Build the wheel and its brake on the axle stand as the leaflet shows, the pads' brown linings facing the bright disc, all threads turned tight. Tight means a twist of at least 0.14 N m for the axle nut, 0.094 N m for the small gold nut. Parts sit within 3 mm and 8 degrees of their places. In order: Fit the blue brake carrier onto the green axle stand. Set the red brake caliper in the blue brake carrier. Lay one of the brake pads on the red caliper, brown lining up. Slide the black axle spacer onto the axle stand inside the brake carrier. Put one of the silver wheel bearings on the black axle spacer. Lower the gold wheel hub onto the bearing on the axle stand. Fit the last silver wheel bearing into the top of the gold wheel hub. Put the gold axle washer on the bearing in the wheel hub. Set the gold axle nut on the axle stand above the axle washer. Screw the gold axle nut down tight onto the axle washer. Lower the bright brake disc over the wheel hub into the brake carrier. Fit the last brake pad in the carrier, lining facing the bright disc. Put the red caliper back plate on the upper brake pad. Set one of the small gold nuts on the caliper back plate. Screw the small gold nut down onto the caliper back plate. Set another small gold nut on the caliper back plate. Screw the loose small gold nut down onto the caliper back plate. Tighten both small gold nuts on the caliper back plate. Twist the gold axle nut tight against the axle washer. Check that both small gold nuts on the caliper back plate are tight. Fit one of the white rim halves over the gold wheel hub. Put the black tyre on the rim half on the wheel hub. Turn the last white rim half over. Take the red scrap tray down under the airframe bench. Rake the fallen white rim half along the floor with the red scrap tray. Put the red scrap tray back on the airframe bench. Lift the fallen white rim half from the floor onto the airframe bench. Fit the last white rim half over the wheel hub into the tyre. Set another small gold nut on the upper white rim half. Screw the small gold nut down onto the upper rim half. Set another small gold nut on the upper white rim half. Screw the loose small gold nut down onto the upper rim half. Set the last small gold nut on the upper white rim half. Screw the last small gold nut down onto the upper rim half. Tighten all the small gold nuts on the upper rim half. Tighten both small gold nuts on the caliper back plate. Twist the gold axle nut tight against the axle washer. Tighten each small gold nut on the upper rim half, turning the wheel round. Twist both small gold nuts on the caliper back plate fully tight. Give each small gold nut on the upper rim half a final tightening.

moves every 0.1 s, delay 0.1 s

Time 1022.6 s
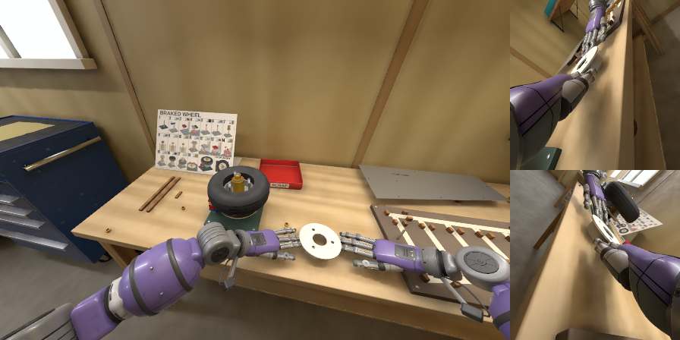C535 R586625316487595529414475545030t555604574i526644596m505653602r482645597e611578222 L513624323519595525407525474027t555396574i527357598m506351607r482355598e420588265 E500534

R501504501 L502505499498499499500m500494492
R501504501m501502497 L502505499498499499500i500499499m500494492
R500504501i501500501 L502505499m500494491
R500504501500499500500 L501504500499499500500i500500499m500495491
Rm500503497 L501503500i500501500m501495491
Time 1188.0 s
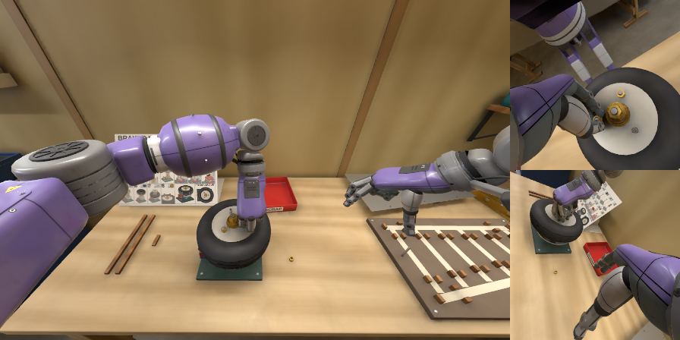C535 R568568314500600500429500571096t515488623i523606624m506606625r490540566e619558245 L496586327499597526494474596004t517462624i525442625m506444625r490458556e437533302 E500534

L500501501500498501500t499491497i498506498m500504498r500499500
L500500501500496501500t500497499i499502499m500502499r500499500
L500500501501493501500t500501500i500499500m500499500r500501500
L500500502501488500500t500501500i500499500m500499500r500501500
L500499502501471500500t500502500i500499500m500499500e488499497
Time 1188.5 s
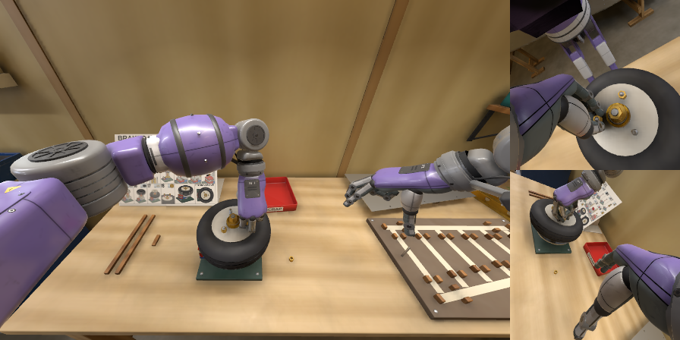C535 R568568314500600500429500571096t515488623i523606624m506606625r490540566e619558245 L496586327496597526487474596007t517463624i525440626m506442625r490458556e437533302 E500534

L501499501500454500500t500503500i500498500m500498500
L502498501500446500500t500504500i500496500m500497500e476498493
L502498502500443499500i499497499m500497499
L501498502500444499500
L500499501500444499500t499501500i499500500m500499500r500501503e476493491
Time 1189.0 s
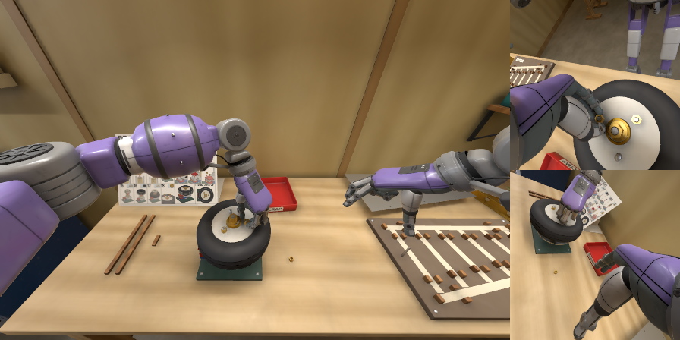C535 R568568314500600500429500571096t515488623i523606624m506606625r490540566e619558245 L496585327478596515419474553015t517467624i525436625m506438625r490458556e428533299 E500534

L500500501500443500500t499501500i500501500r500501505
L500500502500442500500t499502500r500502506
L500501502500442499500i500501500r500501506
L500500502500443499500t499501500e492488496
L499501501500443499500r500500503
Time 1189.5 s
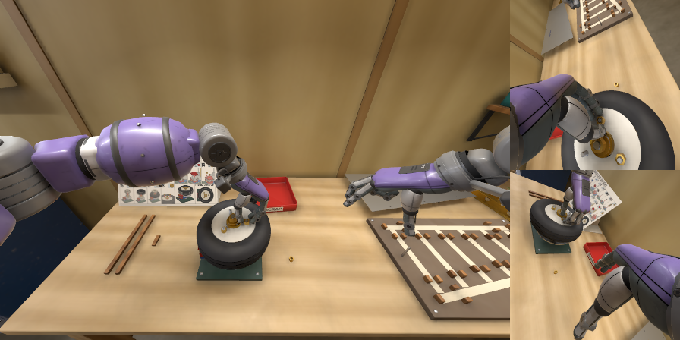C535 R568568314500600500429500571096t515488623i523606624m506606625r490540566e619558245 L496585327476597490413474459017t516469624i524437625m506437625r490460564e418529295 E500534

L499502501500443500500
L499502501500443500500e509494504
L499502500500447499500
L499501500500465499500
L500502500500486500500
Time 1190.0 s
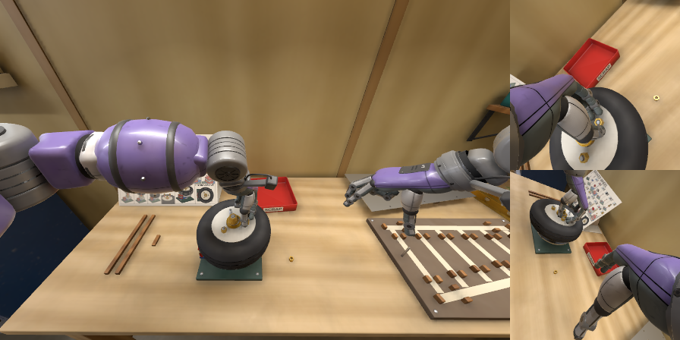C535 R568568314500600500429500571096t515488623i523606624m506606625r490540566e619558245 L496586327496597475484475405017t515469624i524437625m506437625r490460566e420525296 E500534

Li499500500
hold
Li500502500m500503500
L499501500500501500500i500504500m500505500
L499501500500503500500m500505500
L500500500499504500500i500504500m500505500
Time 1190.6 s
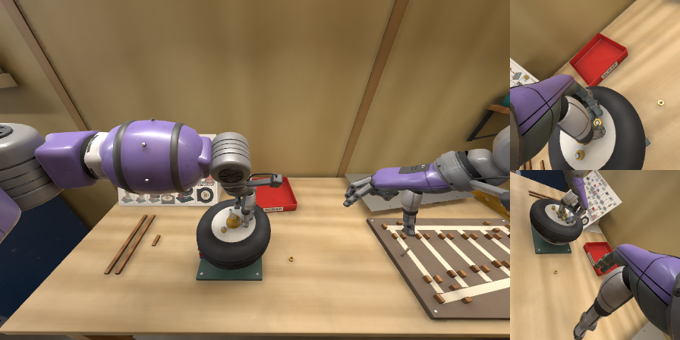C535 R568568314500600500429500571096t515488623i523606624m506606625r490540566e619558245 L496586327497597475489475404015t515470624i524440625m506440625r490460566e421525297 E500534

L500500500499505500500i500504500m500505500
L501500500500508500500i500504500m500505500
L501500500500514500500i500504500m500505500e496498498
L501500499500530500500i500505500m500500499
L501500498500546500500t500496499i499501499m500502498
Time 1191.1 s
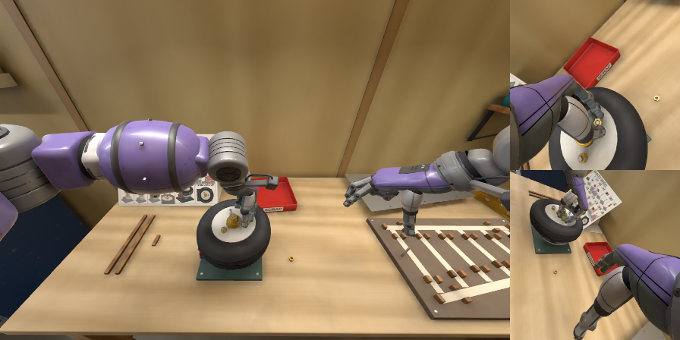C535 R568568314500600500429500571096t515488623i523606624m506606625r490540566e619558245 L496586327493597475475474407010t515470624i524445626m506446626r490460566e420525296 E500534

L501501498500554500500t501490498i498504498m500504498r500499498
L501501499500556500500t501486496i498506497m499507497r500500497e497505499
L500500499500557500500i498508497r500500497
L500500499500556500500t500487496i498509497m499507497r500500497
L499501499500556500500i498510496m500504498r500500497
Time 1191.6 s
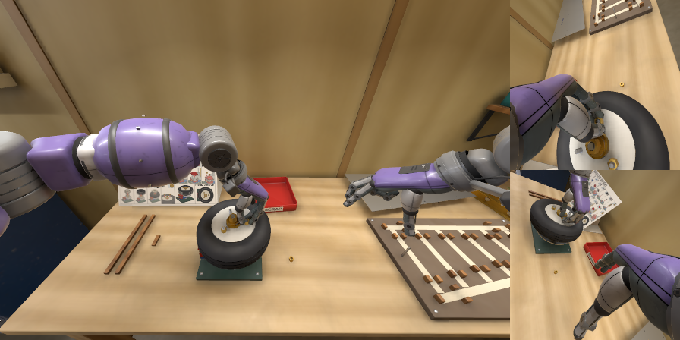C535 R568568314500600500429500571096t515488623i523606624m506606625r490540566e619558245 L496586327476597490411474462005t516466624i524444626m506450624r490460563e418528295 E500534

L499501499500556500500t499489497i498511496r500500497
L499501499500557500500m500502499r500499497e521506509
L498501499500556501500
L497501500500556501500t498489496r500499498
L497501501500556501500e526501508
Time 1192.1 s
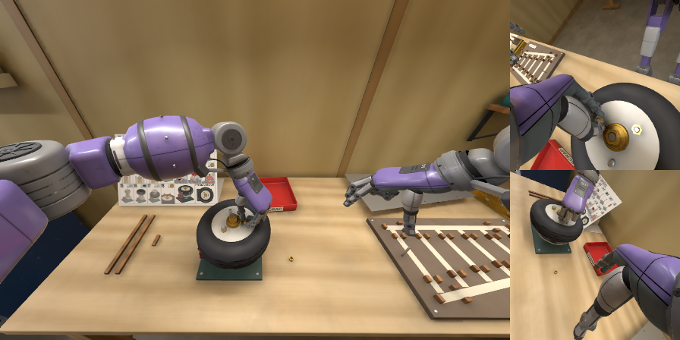C535 R568568314500600500429500571096t515488623i523606624m506606625r490540566e619558245 L496586327479597516421474555003t517465624i525444626m506450624r490459558e426532299 E500534

L497501501500556501500t498490497i497510497m500503499r500499498
L497501501500553501500
L498501502500533501500
hold
hold
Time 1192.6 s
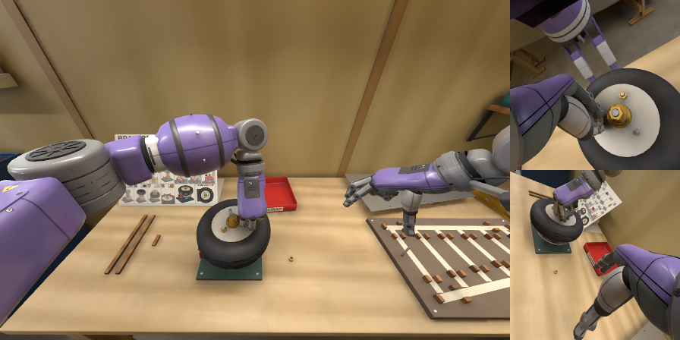C535 R568568314500600500429500571096t515488623i523606624m506606625r490540566e619558245 L496586326499597526492474596003t516464623i525443627m505450625r490458556e437533302 E500534

L499502502500500501500
hold
Lt498494498i498508497r500499500
L499501502501498500500t499498499i499503499m500501499r500499500
L499501502501496500500t500501500i500499500m500499500r500501500
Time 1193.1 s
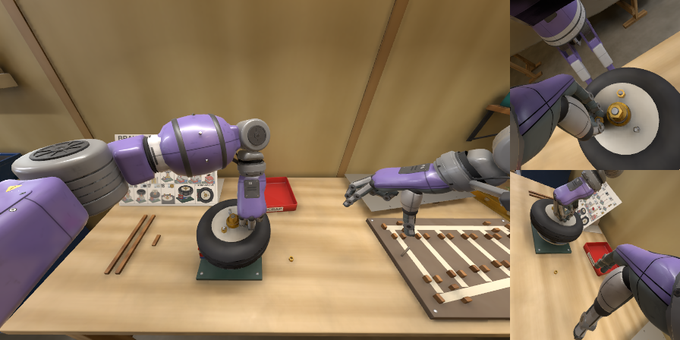C535 R568568314500600500429500571096t515488623i523606624m506606625r490540566e619558245 L496586327499597526494474596003t516464624i525443627m505450624r490457556e437533302 E500534

L499501502500493501500t500501500i500498500m500498500r500501500
L499501502500487501500t500502500i500498500m500498500e497497500
L500501501500470500500t500503500i500498500m500498500
L500499501500453500500t500505500i500494499m500493500r500500502
L501499502500445500500i499494499m500489500r500501505e476499493
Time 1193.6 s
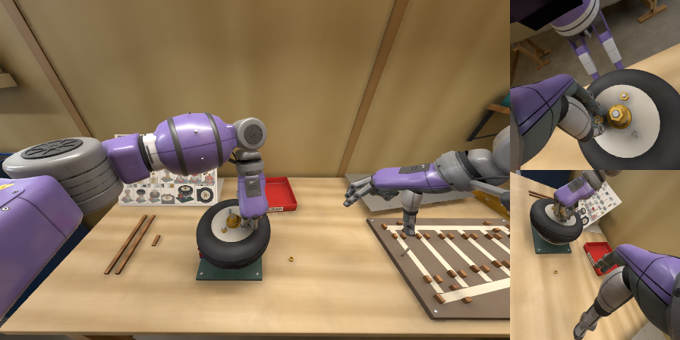C535 R568568314500600500429500571096t515488623i523606624m506606625r490540566e619558245 L496586327493597525473474593008t516466624i525440626m505447625r490458556e435532301 E500534

L501498502500442500500t500501501m501488501r500501505
L501498501500443500500i499500500m501495501r500501506
L501498501500443499500i500502500m501500501r500501505e476492491
L500499502500444499500t499500500i500502500m500502500
L500500502500444499500r500500502
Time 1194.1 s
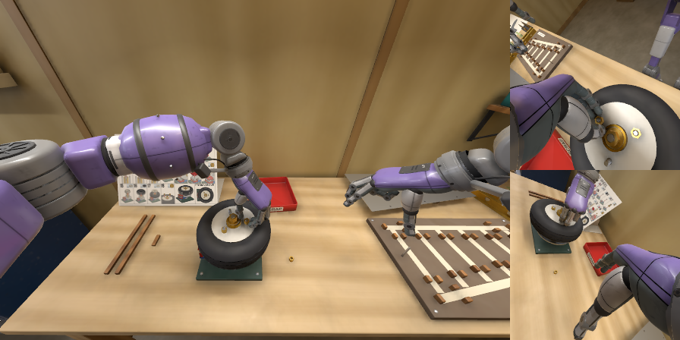C535 R568568314500600500429500571096t515488623i523606624m506606625r490540566e619558245 L496585327475596508407474526019t516469625i524436626m506436626r490459564e423530297 E500534

L500501501500443499500
L500501501500442499500e494487496
L499502501499443500500
L499501501499443500500
L499503501500442499500
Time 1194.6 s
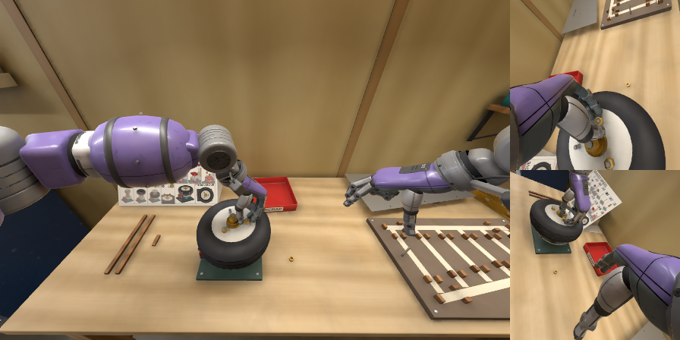C535 R568568314500600500429500571096t515488623i523606624m506606625r490540566e620558245 L496586327480597483428474435018t515469624i524437626m506437625r490459566e417525295 E500534

L499502501501446499500e514495506
L499502501500466500500
L500501500500486500500i500499500
L499501500500497500500
hold
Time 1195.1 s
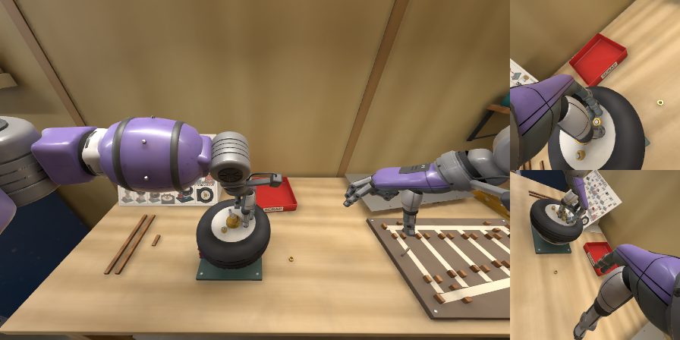C535 R568568314500600500429500571096t515488623i523606624m506606625r490540566e619558245 L496586327497597475489475404017t515469624i524438625m506437625r490459566e421523296 E500534

Lt500497500i500501501m500503500
L500501500500502500500t500495500i500503501m500505500
L500501500499503500500t500495500i500504500m500505500
L500501500499504500500t500500499i500506500m500505500
L500501500500505500500t500501500i500505500m500505500
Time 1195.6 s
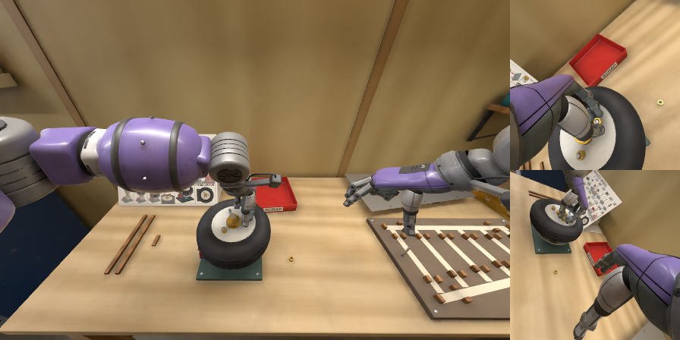C535 R568568314500600500429500571096t515488623i523606624m506606625r490540566e619558245 L496586327497597475487475404011t515467625i524441626m506441625r490459566e421523296 E500534

L501501500500508500500i500501500m500505500
L501501499500514500500t500497499i500502499m500501499
L501500499500530500500t501490497i499504498m500502498r500500499
L501500498500546500500t501485495i499507497m500504497r500500497e492502496
L501500499500554500500t501485495i498508497m500506497
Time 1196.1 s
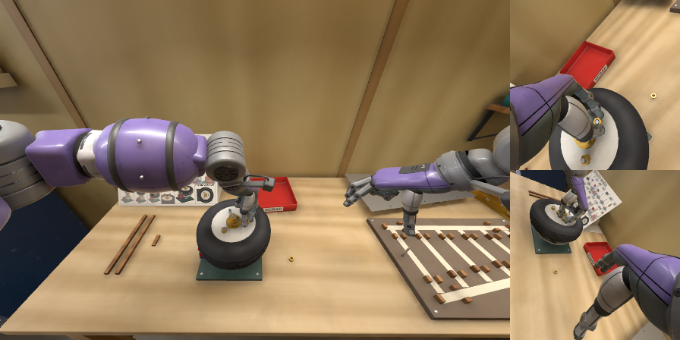C535 R568568314500600500429500571096t515488623i523606624m506606625r490540566e619558245 L496586327490597476464474410008t515467624i524444625m506444625r490459566e419524295 E500534

L501500499500555500500t501488496r500500497
L501500499500556500500r500500497
L501500499500555500500t499488496
L500500499500556500500t500488496r500500497e512509506
L500500499500556500500
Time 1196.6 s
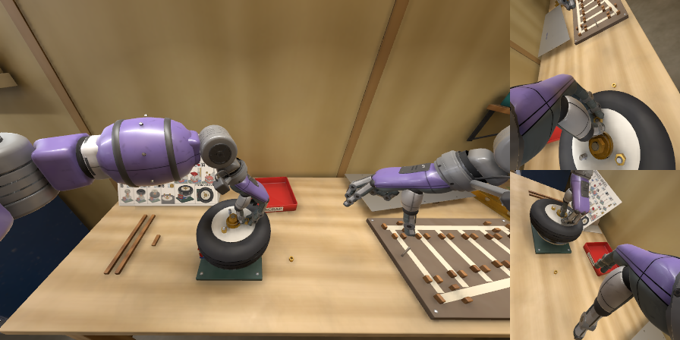C535 R568568314500600500429500571096t515488623i523606624m506606625r490540566e619558245 L496586327475597495405474481005t517465624i524444625m506446625r490459561e419528295 E500534

L499500499501557500500r500499497
L499500499501557500500e523505509
L499501499500557501500
L499501500500556501500t497490497i498509497r500499499
L498501500500556501500e525499507
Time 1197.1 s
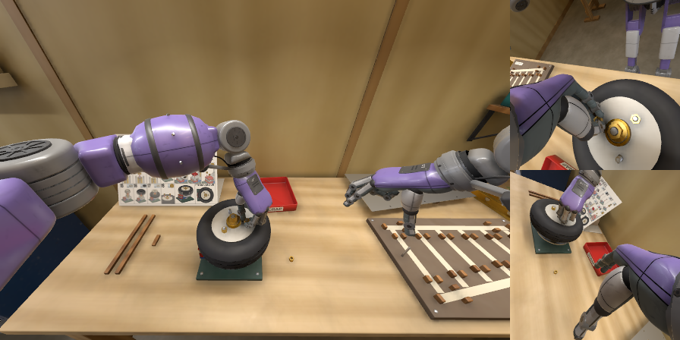C535 R568568314500600500429500571096t515488623i523606624m506606625r490540566e620558245 L496586327483597519433474569004t519463623i524444626m506445625r490458557e429532300 E500534

L498500500501552501500
L499500501501533501500
L499500501500514501500
hold
hold
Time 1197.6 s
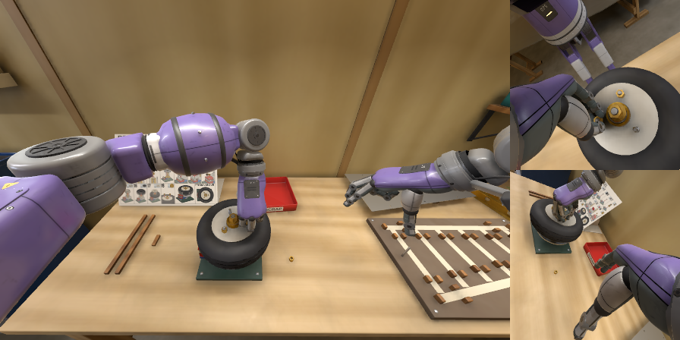C535 R568568314500600500429500571096t515488623i523606624m506606625r490540566e619558245 L496586326499597526494474596005t517464624i524444626m506445625r490458556e437532302 E500534

L500500501501498500500t499492498i498506498m499505498r500499499
L500500501501496500500t500497499i499502499m500502499r500500499
L500500501500493500500t500501500i500499500m500499500r500501500
L501500501500488500500t500502500i500499500r500501501
L501499501500471500500t500502500i500499500m500498500r500500501e489499497
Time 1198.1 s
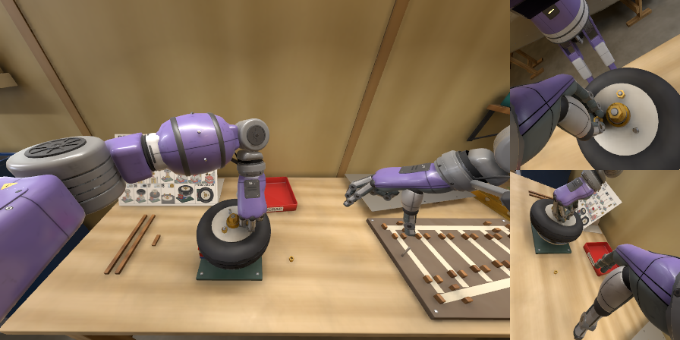C535 R568568314500600500429500571096t515488623i523606624m506606625r490540566e620558245 L496586327497597526489474596007t517464624i525443626m506444626r490458556e437532302 E500534

L501499501500454500500t500503500i500498500m500498500
L501498502500446500500i500497500m500497500e476497493
L502499502500443500500t500501500i499498499m500498499
L502498502500443500500t500499500m500498499
L501499501500442499500m500500499e476492491
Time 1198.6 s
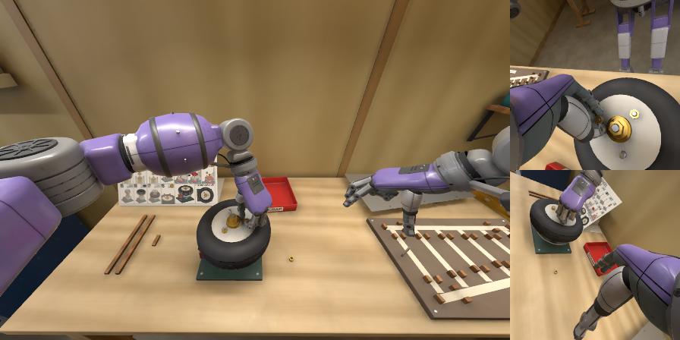C535 R568568314500600500429500571096t515488623i523606624m506606625r490540566e619558245 L496586327480596517426474562014t517468624i525439626m506440625r490458557e428531299 E500534

L500499501500444499500
L499499501500443499500t499501500i500498500m500498500r500501502
L499500502500444500500i500499500r500501505
L500501502500444500500t498502500r500502506e494486496
L500502501500442499500r500501506
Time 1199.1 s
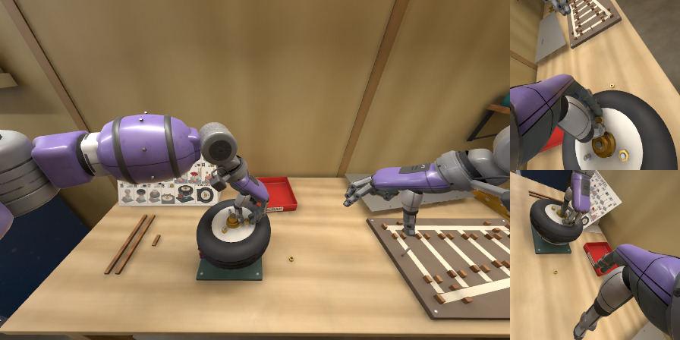C535 R568568314500600500429500571096t515488623i523606624m506606625r490540566e620558245 L496585327475597492409474469015t517467624i524437625m506438625r490459559e418527295 E500534

L499502501500443499500
L498503501500443500500r500500503e509492504
L499502501500446500500
L500501501500465500500t500501501
L500501500500486500500
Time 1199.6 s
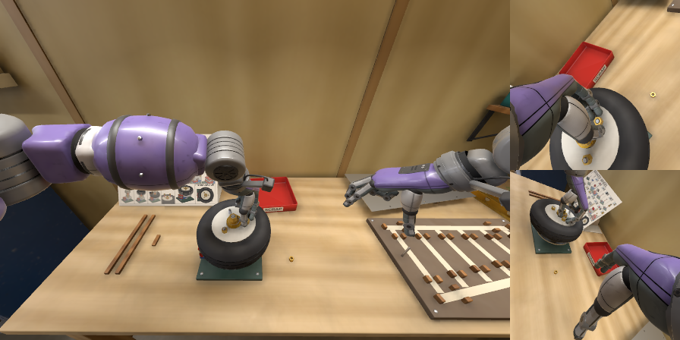C535 R568568314500600500429500571096t515488623i523606624m506606625r490540566e619558245 L496586327494597475477474406016t515469624i524438625m506437625r490460566e421522296 E500534

hold
Li500498501
Lt500496500i500501501m500502501
L500501500500502500500t500494500i500503501m500504501
L500501500500503500500t500494499i500505500m500505500
